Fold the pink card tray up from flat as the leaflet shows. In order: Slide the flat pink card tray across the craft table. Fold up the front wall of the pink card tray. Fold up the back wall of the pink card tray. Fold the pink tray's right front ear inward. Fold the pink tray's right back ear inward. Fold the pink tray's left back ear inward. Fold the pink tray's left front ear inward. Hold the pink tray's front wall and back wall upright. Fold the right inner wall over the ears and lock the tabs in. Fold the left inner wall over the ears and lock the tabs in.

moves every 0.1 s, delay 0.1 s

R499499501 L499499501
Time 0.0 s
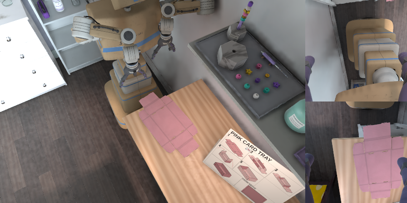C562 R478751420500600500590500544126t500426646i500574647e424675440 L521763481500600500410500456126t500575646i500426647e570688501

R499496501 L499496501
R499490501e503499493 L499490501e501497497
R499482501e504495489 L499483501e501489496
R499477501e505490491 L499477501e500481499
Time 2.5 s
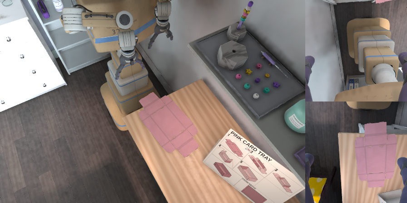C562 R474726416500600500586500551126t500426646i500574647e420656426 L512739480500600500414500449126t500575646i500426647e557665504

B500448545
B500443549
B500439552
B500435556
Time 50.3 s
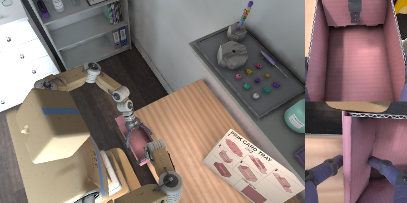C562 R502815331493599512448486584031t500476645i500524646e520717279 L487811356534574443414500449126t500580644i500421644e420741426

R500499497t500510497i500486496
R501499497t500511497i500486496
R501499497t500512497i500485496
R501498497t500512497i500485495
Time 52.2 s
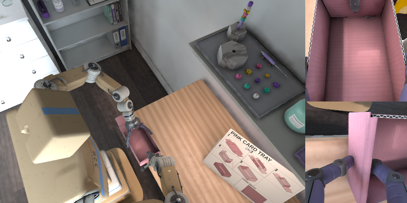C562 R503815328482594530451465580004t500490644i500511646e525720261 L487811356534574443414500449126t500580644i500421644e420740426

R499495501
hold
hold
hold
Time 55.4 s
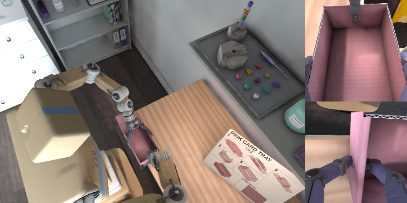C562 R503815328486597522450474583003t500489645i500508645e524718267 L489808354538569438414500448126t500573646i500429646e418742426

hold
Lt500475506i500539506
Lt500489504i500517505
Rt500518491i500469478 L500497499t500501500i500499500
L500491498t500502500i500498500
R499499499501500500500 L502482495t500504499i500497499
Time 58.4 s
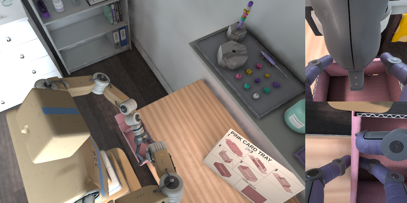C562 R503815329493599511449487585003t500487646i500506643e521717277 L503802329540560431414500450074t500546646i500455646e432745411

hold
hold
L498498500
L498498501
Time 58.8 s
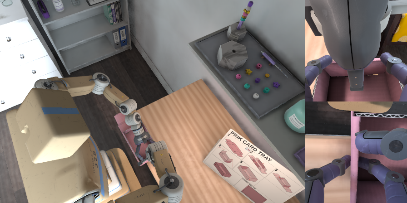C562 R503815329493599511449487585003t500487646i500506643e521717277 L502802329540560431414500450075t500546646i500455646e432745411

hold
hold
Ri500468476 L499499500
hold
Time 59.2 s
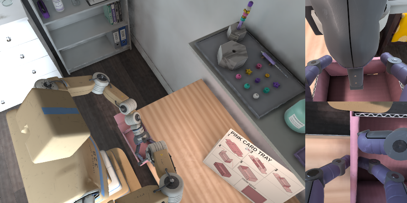C562 R503815329493599511449487585003t500487646i500506643e521717277 L502802330540560431414500450075t500546646i500455646e432745411

R499500500 L498499500
R498500501 L498499500500499500500
R497500503 L498499501
R497500503 L497499501500498500500
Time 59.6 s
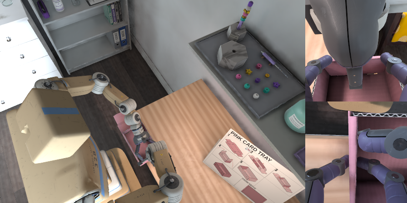C562 R503815329493599510449487585003t500487646i500506642e521717278 L502802330541560431414500449075t500546646i500455646e431746412

R497500503
L498499500
hold
hold
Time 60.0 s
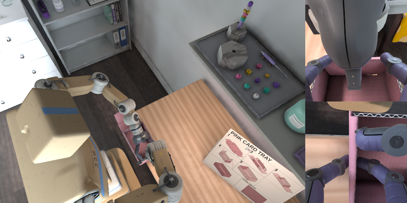C562 R503815330493599510449488585003t500487646i500506642e520717278 L501802330542560432415500448075t500546646i500455646e430746412

hold
R499498499
R499497499
R500496499
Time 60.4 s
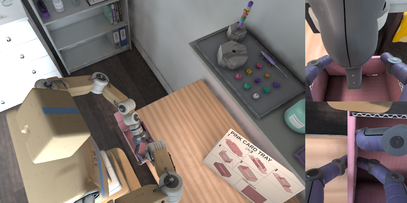C562 R502815329493599511449487585002t500486646i500505642e521717278 L501802330542560432415500448075t500546646i500455646e430746412

R500496498
hold
hold
hold
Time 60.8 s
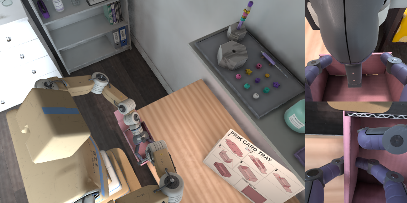C562 R503814329493599511449487585002t500486647i500504642e521716277 L501802330542560432415500448075t500546646i500455646e430746412

hold
hold
R499500499
hold
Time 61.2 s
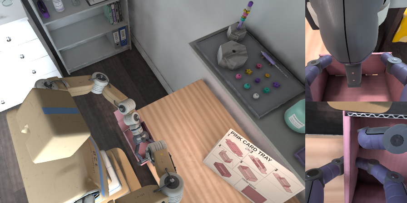C562 R503815329493599511449487585002t500486647i500504642e521717277 L501802330542560432415500448075t500546646i500455646e430746412

hold
hold
R499499500t500518492i500475482 L498499501
R498499501t500516494i500477485 L498499502499500499500
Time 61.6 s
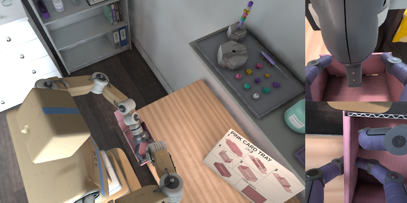C562 R503815329493599511449487585002t500486647i500504642e521717277 L501802331542560432415500448075t500546646i500455646e430746412

R497499502499500499500t500514494i500479486 L497499503
R498499502i500481488 L497499503
R498499501t500513494i500482489 L497498502499500500500
R498499500t500513495i500483490 L498498501
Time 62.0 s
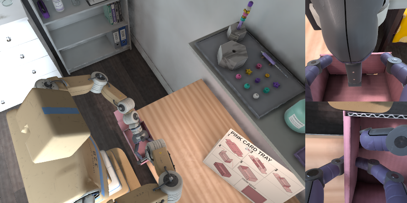C562 R502815330494599510448488585003t500485647i500505642e520717279 L500802332542559431415500448075t500546646i500455646e428747414

Rt500512495
R499499500i500482489
hold
hold
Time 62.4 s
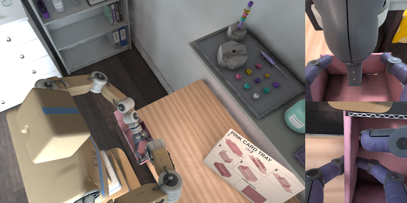C562 R502815330494599510448488585003t500485647i500505642e520717280 L500802332542559431415500448075t500546646i500455646e428747414

Rt500510497i500486493 L498499500
R499498500t500503499i500495498 L498499501501500500500
R499498500501500501500t500499500i500501500 L498499501
R498498501502500501500t500499500 L498498501
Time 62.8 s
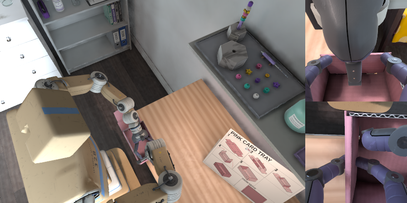C562 R502815330493599510449488585006t500484647i500506643e520717279 L500802333542559431415500448075t500546646i500455646e428747414

R498499500502500501500 L498499500501500501500
R498499500 L499499500
hold
hold
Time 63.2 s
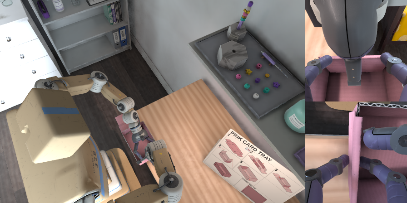C562 R502815331492599512449486585010t500482647i500509644e520717278 L500802333542560432415500448075t500546646i500455646e428746414

Rt500501499i500496497
R499499500i500495497
R499499500501500500500t500507497i500500501
R499499499502500500500t500517494i500489496 L499499499
R500499498502500501500t500524489i500476487 L500499498
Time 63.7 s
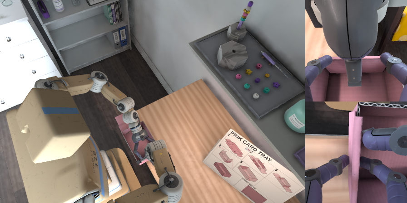C562 R501815331492599513449485584006t500487645i500509644e521717278 L500802333542560432415500448075t500546646i500455646e428746414

R501499497502500501500t500522489i500471482 L501500498
R501500498502500501500i500470482 L501500498
R499501499 L500500498
R499501499499500499500 L500500498
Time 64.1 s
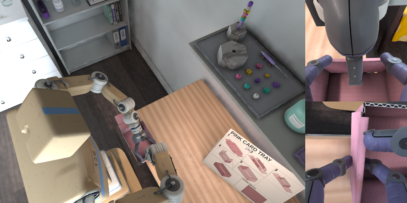C562 R502815330491598515449482584003t500489645i500509644e521718275 L501803332542560432415500448075t500546646i500455646e429746413

R499502499498500499500i500470482 L500500498500501500500
R499503500498500499500 L500500498
R499503499
R499503499 L500499499
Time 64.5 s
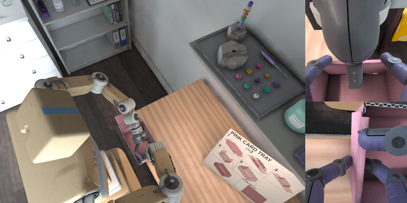C562 R502816330492599513449485584003t500489644i500509644e521718277 L501803331541560431414500448075t500546646i500455646e430746412

hold
Rt500519491i500470481
L499499500
R499505499 L498500501501500500500
R499506499 L497502502
R499507499t500521489i500472485 L498506502501500500500
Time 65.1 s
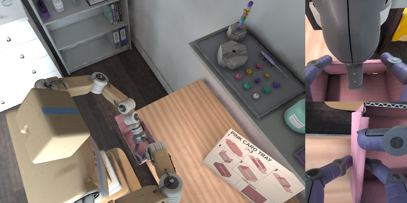C562 R502816331492599513449485584003t500489645i500508643e521718277 L501804332541561432414500448075t500546646i500455646e429747413

R499508499 L498509502
R499508499 L498512503
R499508499 L497516504
L496521504i500499501
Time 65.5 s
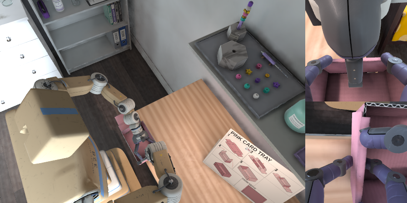C562 R502816330493599513449485584003t500490644i500509643e521718277 L501805332542559431414500448075t500547646i500455646e429747412

L495525505
R499508499499500500500 L494525505t500498500i500498501
L493522506505500503500
L494513504t500497501
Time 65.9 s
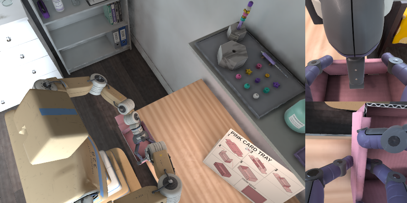C562 R502816330493599513449485584003t500490644i500509644e520718278 L501805331542557430414500448075t500547645i500456646e429748412

L496504503i500498502
L497502503
hold
hold
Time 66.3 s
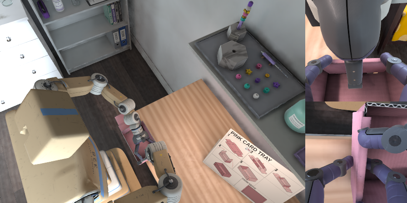C562 R502816330492599513448485584003t500490644i500509644e520718278 L501805332541560432414500448074t500546646i500455647e429747412

Lt500498500i500503500
R499507499t500515493i500478489 Lt500494500i500509499
R498503499t500505498i500492497 L498502502t500493499i500511498
R498499499t500499500i500501500 L498499501
R498497499t500497500i500502500 L497493503t500495499i500507499e502493505
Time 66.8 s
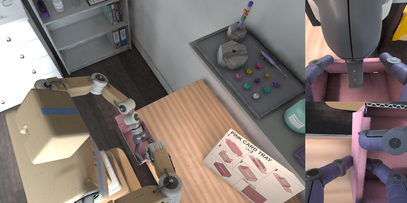C562 R502816330492599512448485584006t500489644i500511644e521718278 L501805332541561432414500448066t500542646i500459646e429747412

R498496499498500499500t500496500i500504500 L494488506t500499500i500502500
R498493500497500498500t500488501i500512502 L488487515504500502500t500504501i500493501
R498491500497500497500t500486501i500513502 L482491525507500504500t500506501i500492501
R498492499t500489501i500513502 L484495524507500504500
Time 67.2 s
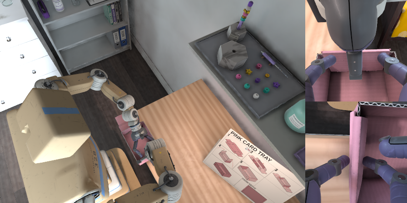C562 R502813330495599509448490585029t500477645i500522646e520716280 L496801339539566436415500448069t500544646i500458647e427743418

R499496499t500497501i500509501 Li500497500
Ri500506501 L498499501
Rt500502500
Ri500501500
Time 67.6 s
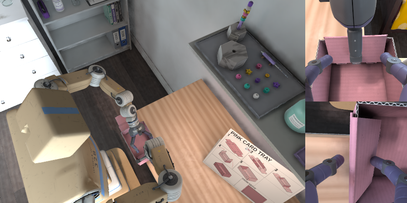C562 R502813330495600509448490585040t500474646i500530647e520716280 L495800342538569438415500448074t500546647i500455647e427741420

R499498499i500499500 L497498502501500500500
R499496499499500500500i500498500 L492498510503500502500
R499495500i500497500 L488498519504500503500
R499496500i500496500 L484498526504500503500
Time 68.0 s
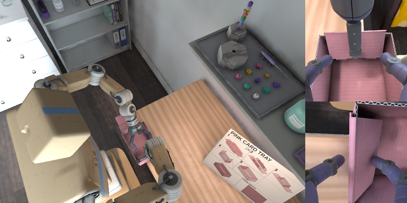C562 R502811330495600508448491585039t500474646i500530647e520715281 L492800347536572440415500448074t500546647i500455647e425739423

Ri500495500 L483498525504500502500
L489498514
Ri500496500 L497499503
L500499499500501501500
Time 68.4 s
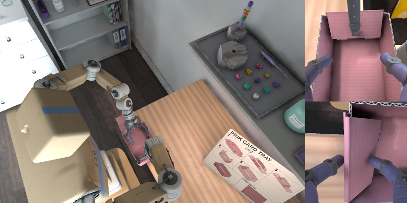C562 R501811330495600508448491585035t500474646i500526647e520715281 L487800354535574443415501448074t500546647i500455647e421737427

hold
Ri500497499 L500499499500500500500
L499499499
hold
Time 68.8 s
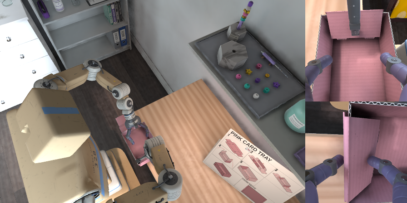C562 R502811330495600508448491585034t500474646i500525647e520715281 L488800354534574443414500448074t500546647i500455647e421737427

hold
R500499498
hold
hold
R499500499 L499500500t500503500i500497500
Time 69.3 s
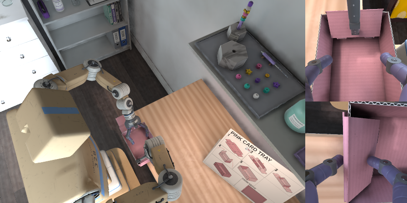C562 R502811330495600508448491585034t500474646i500525647e520715281 L488800354535574443414500448074t500546647i500455647e421737427

R499501499501501500500 L499501500t500515500i500485500
R499502499 L499502500t500525500i500474500
R499502499501500501500t500501501 L499502500t500531495i500467494
R499502499501500501500i500499500 L498502500t500532487i500466486
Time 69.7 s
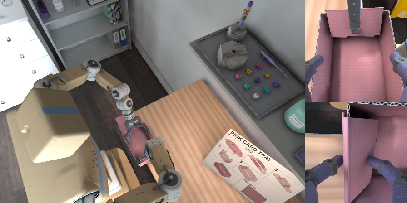C562 R502812330495599509449490585033t500474646i500524646e520716280 L487801354534574443414500448125t500572646i500430646e421737427

R499501499502500501500 L498502501t500522487
R499501500t500501500 L498502501t500511492
R499502500501500501500i500501500 L499502500t500502498
R499502500501500501500 L499501500t500502499
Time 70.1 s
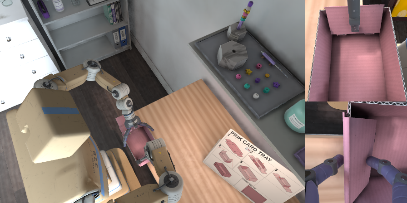C562 R502813330493599511449488585032t500474647i500523646e520716278 L487802355535574443414500448126t500593634i500407634e420738427

R499502499502500501500t500501499i500502500 L499501500t500501499
Ri500502501 L498502501
Ri500502501 L498502501
Ri500502501 L499501501
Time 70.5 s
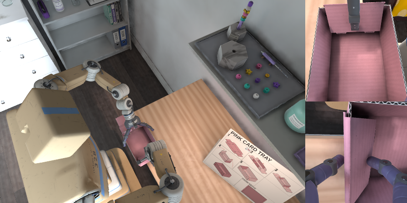C562 R502814330493599512449486585033t500474646i500524646e521717277 L487804355535574443414500448126t500594633i500407634e419739427

Ri500502501 L499502500
L499507499
L500512498
L500513498
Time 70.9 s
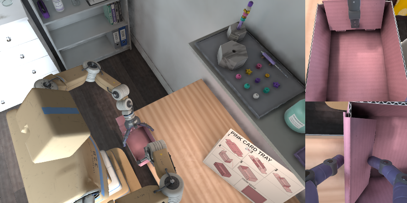C562 R502814330493599512449486585035t500475646i500526647e521717277 L487807355534574443414500448126t500594633i500407634e419740426

L499511499
L499507499
hold
hold
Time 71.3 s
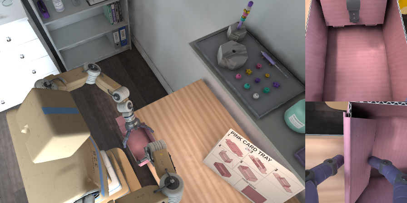C562 R502814330493599512449486585034t500475646i500525647e521717277 L487811355534574443414500448126t500594633i500407634e419742425

hold
Ri500499500
hold
hold
L500498499
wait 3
Lt500488509i500512509
L500499499
Rt500501501 L500499500t500488508i500512508
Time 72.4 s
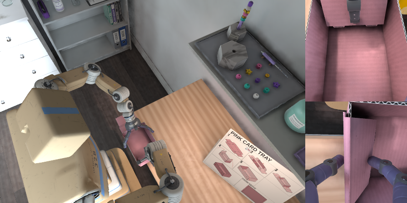C562 R502814330493599512449486585034t500474646i500525647e521717277 L487810355535574443414500448126t500588638i500411638e419742425

L499498500t500497501i500510504
L498499500t500489504i500523508e502496501
Rt500501500 Lt500480506i500536509
Ri500499499 L498500500t500480507i500533508
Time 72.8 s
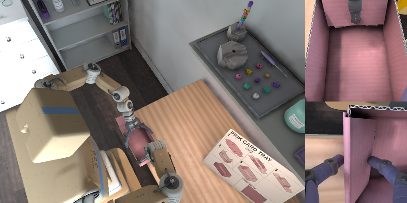C562 R502814330493599512449486585034t500474647i500525647e521717277 L487810355535574443415500448126t500580642i500424644e419741426

Rt500501499 Lt500475508i500533507
Lt500484507i500520507
Lt500489505i500513506
L499501499t500493503i500509504
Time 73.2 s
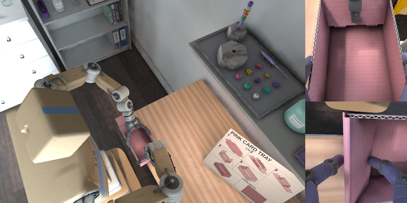C562 R501814330493599512449486585034t500474646i500525646e521717277 L487810356535574442414500448126t500574645i500428646e419741426

Lt500495502i500507503
Rt500505499i500495499 Lt500497501i500505502
R500501500t500514495i500481494 L499502499t500498501i500502501
R500502499500499500500t500523491i500469487 L498502499t500500501i500499500
R500501499t500524490i500469486 L498502499500499500500t500502499i500497499
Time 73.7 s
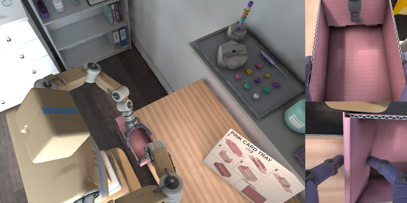C562 R502814330493599512449486585022t500478645i500517644e521718277 L487810356535574443414500448126t500576645i500426646e419741426

R500499499t500523491i500478490 Lt500504498i500496498
R500497499t500520492i500484493 Lt500505497i500496497
R500497498i500481492 Li500496497
R501498497t500518492i500478489 Lt500501499i500498498
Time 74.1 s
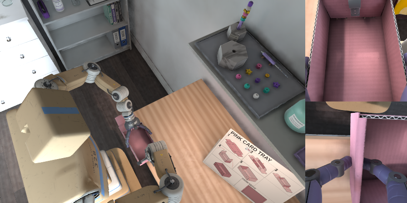C562 R502815329492599512448486584004t500489643i500509642e521718277 L486810356535574443415500447126t500581642i500421643e419741426

R501499496t500518492i500476488 Li500499500
R501499496i500476487 Li500500501
R501499497 Li500501501
R501499498t500519490i500475486
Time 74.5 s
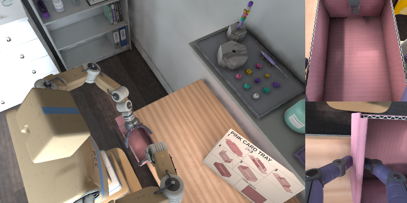C562 R503815328492599512448486584003t500489644i500509643e521717275 L486810356535574443415500447126t500581642i500419643e419741426

R500499498501500500500
R500499497505500503500
R500498497509500506500
R501498497512500508500
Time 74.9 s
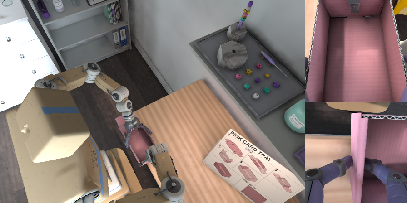C562 R503815328490598517449480584003t500489644i500509643e523719269 L486810356535574443415500448126t500581642i500420643e418741426

R501498497513500508500
R500498497509500505500
Ri500472485
R498500501498500498500
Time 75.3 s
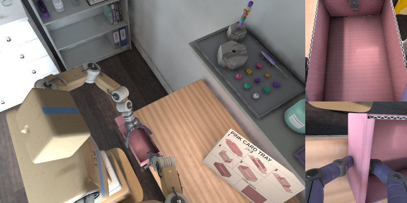C562 R503814327481593530451464580004t500490643i500510644e525721259 L486810355535574443415500447126t500581642i500420643e418741426

R499501501494500496500
R499502501492500495500
R499502500492500495500
R499503500493500496500
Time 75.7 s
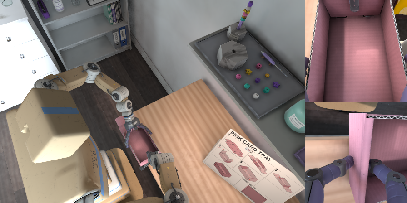C562 R503815328487597522449474582003t500490643i500510644e524720267 L486810356535574443415500448126t500581642i500420643e419741426

R499504500495500497500
hold
hold
L500489498
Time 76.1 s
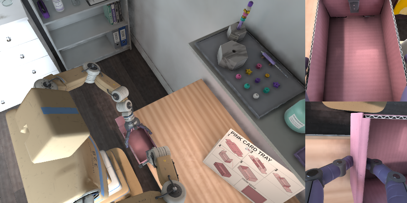C562 R503815328490598517449480584003t500490643i500509644e523719271 L486810356535574443415500448126t500581642i500420643e419741426

L502480495
L506477490
L508479486
L506486490
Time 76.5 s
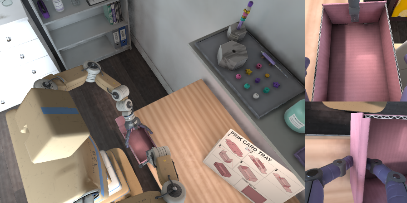C562 R503815328490598517449480584003t500490643i500509644e523719271 L488803353535574443415500447126t500581642i500420643e422738425

hold
hold
hold
hold
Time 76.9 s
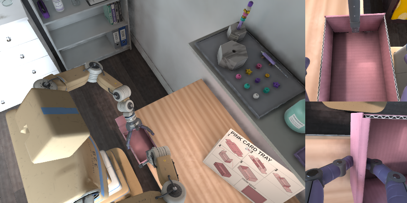C562 R503815328490598517449480584003t500490643i500509644e523719271 L489801351535574443415500448126t500581642i500420643e423738425

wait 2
L499500499
hold
L499499500
hold
Rt500518492i500473484 L500498498t500494503i500506503
L504498492499500499500t500488504i500512503
